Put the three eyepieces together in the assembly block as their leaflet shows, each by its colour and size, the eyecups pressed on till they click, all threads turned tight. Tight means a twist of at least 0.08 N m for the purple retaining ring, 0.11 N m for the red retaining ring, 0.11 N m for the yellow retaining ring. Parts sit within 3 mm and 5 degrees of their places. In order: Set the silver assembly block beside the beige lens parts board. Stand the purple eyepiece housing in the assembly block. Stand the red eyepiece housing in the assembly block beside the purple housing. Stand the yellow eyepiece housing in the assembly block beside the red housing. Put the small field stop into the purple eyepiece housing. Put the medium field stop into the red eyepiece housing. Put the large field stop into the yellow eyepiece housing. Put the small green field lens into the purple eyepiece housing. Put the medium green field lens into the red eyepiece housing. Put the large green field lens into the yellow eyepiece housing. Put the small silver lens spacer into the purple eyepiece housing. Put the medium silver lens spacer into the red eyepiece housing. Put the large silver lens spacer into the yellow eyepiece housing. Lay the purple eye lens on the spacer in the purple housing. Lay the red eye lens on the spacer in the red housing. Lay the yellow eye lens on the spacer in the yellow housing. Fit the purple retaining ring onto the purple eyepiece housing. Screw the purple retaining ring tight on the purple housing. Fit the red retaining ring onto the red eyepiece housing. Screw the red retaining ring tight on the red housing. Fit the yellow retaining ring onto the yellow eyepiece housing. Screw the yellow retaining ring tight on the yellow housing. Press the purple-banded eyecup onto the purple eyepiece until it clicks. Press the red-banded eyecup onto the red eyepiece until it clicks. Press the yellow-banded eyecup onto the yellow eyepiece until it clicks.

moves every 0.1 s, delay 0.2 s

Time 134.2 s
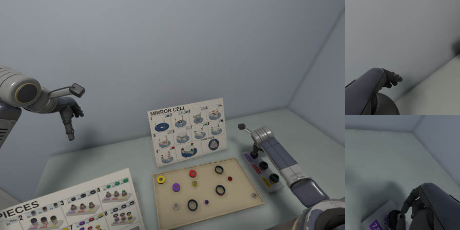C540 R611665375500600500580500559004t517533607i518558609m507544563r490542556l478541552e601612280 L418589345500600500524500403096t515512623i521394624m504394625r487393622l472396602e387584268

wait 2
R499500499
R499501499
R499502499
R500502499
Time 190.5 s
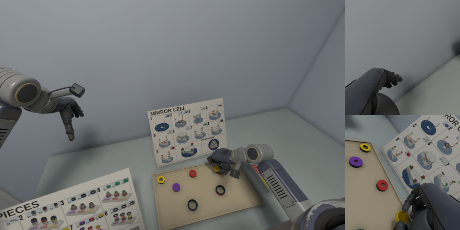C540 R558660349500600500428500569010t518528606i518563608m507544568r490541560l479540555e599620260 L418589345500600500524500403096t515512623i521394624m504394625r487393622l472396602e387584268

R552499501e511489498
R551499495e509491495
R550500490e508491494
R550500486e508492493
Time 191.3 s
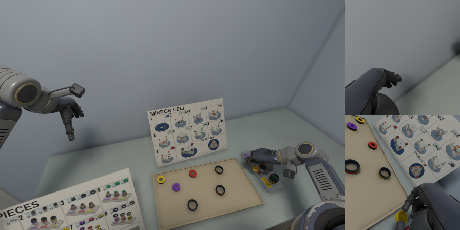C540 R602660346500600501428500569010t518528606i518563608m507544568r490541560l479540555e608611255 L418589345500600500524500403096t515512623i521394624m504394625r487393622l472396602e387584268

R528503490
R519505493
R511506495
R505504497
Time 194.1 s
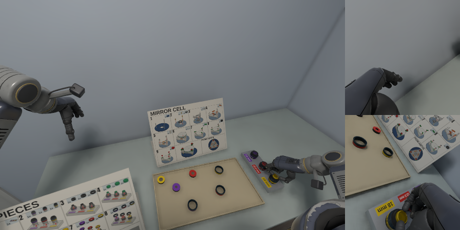C540 R619665341500600500428500569010t518528606i518563608m507544568r490541560l479540555e609610256 L418589345500600500524500403096t515512623i521394624m504394625r487393622l472396602e387584268

Rt499497500i499506500m500500502r500500502l500500502
Rm500500504r500499503l500499502
Rm500500505r500499504l500499503
Rr500500502l500500502
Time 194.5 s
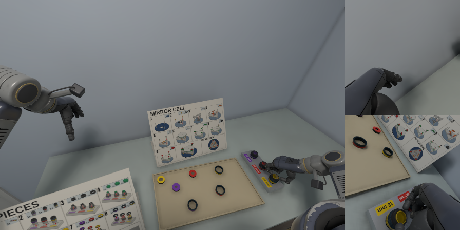C540 R619665341500600500428500569017t517524606i517569608m507544570r490541562l479540556e609610256 L418589345500600500524500403096t515512623i521394624m504394625r487393622l472396602e387584268

Rr500500502l500500502
Rm500500501r500500502
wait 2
R496490500
R490480503e505494500
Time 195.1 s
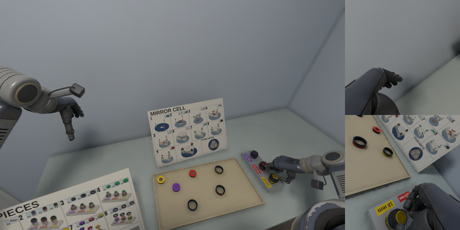C540 R619665341500600500428500569017t517524606i517570608m507544574r490540566l478539559e609610256 L418589345500600500524500403096t515512623i521394624m504394625r487393622l472396602e387584268

R477480510e503496502
R467485515e500500506
R475492511
R491497503
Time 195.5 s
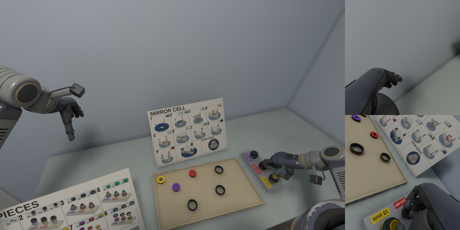C540 R612659345500600500428500569017t517524606i517570608m507544574r490540566l478539559e609609257 L418589345500600500524500403096t515512623i521394624m504394625r487393622l472396602e387584268

hold
hold
hold
hold
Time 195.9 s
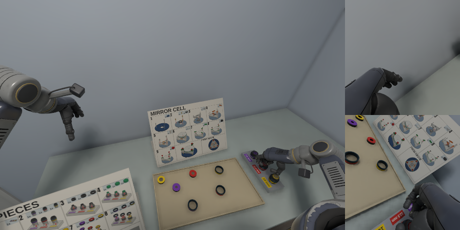C540 R608657347500600500428500569017t517524606i517570608m507544574r490540566l478539559e609609257 L418589345500600500524500403096t515512623i521394624m504394625r487393622l472396602e387584268

Rt500499501i500501502m500500501
Rt501494509i500508510m499501512
Rt501482517i501522517m498511533
Rt500471516i504531514m499539547
Rt501471509i506526506m501559538
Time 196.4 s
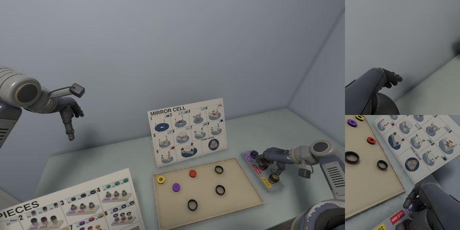C540 R608657347500600500428500569023t517521611i517575615m506543581r490540566l478539559e609609257 L418589345500600500524500403096t515512623i521394624m504394625r487393622l472396602e387584268

Rt498480501i506513500m502547520
Ri504504499m501530503
Rm500511499
Rt499499500
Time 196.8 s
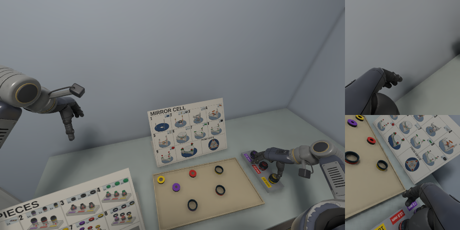C540 R608657347500600500428500569096t517490624i523604625m506598626r490540566l478539559e609609257 L418589345500600500524500403096t515512623i521394624m504394625r487393622l472396602e387584268

R492499503t499506501i500492501m500493500
R474498512t499511501i500488501m500488500
R458497519t499514501i500487500m500488500
R453498521t500511501i500489500m500489500
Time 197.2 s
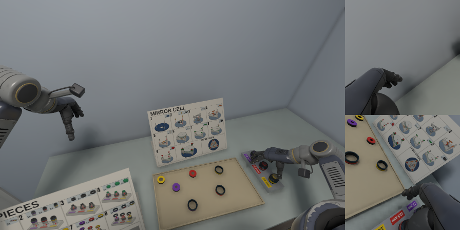C540 R605657348500600500428500569096t515490624i524601626m506602625r490540566l478539559e609610258 L418589345500600500524500403096t515512623i521394624m504394625r487393622l472396602e387584268

R453499521i500489500m500488500e495502519
R453499521i500488500m500488500e496500521
R453498519t500501498i500490500m500488500e494501522
R451499515t500506499i500495500m500495500e492503521
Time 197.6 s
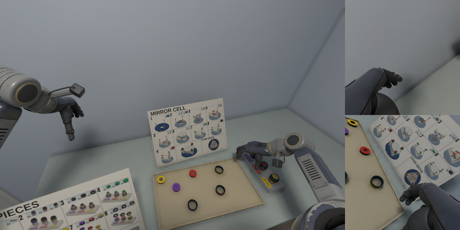C540 R585657358500600500428500569066t515504626i524585626m506586625r490540566l478539559e607611266 L418589345500600500524500403096t515512623i521394624m504394625r487393622l472396602e387584268

R450499510t500509499i500497500m500496500e491504518
R449499502t500510500e490505513
R449499495t500503500i500497500m500496500e490506509
R451499487t501520497i499489498m500489497r500501498l501500499e491508504
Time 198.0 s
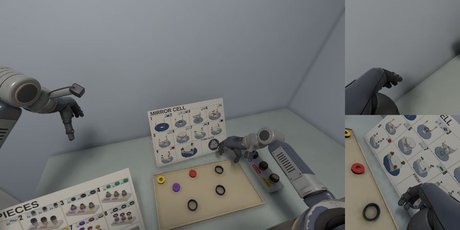C540 R563657364500600500428500569052t515510624i524578625m506578625r490540566l478539559e603613274 L418589345500600500524500403096t515512623i521394624m504394625r487393622l472396602e387584268

R453499480t500503500i500499500m501500500r499500500l500500501e491510500
R454499475i500503500m500503500e490512497
R456499473r500500501l500500501e489512496
R457499471e487512496
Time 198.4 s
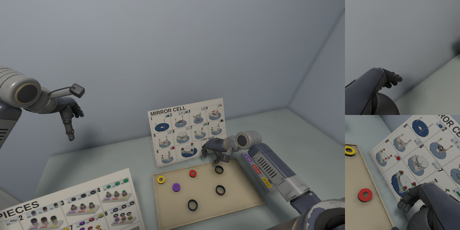C540 R542657357501600500428500569035t516522624i523572625m506572624r490540565l479539559e599617274 L418589345500600500524500403096t515512623i521394624m504394625r487393622l472396602e387584268

R457500471e486513497
R457502471e484513499
R459505472
R462509474
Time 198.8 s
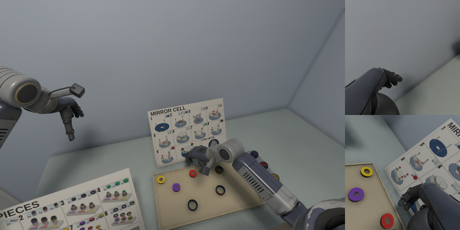C540 R523657345500600501428500569045t515517625i523577625m506577625r490540566l479539560e593623272 L418589345500600500524500403096t515512623i521394624m504394625r487393622l472396602e387584268

R469514478
R478519484
R488521491
R496518496
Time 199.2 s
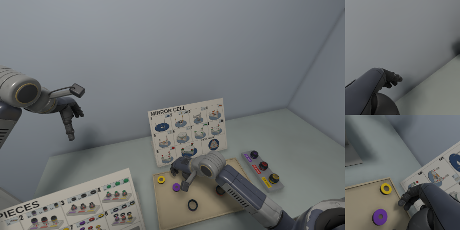C540 R507662335500600500428500569045t515517625i523577625m506577625r490540566l479539560e585628269 L418589345500600500524500403096t515512623i521394624m504394625r487393622l472396602e388584268

R500513498
R501506499
hold
hold
